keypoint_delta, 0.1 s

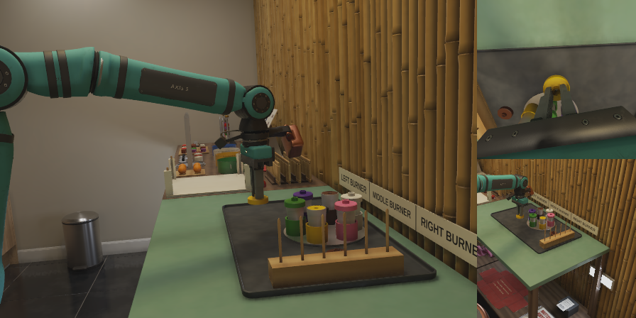R 32 253 1051, 0 100 0, -28 0 96, 15. Base. Camera 1168, -1 15 99, 100 6 0

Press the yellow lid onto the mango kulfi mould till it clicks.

R560472465499500505502501494 B500500500
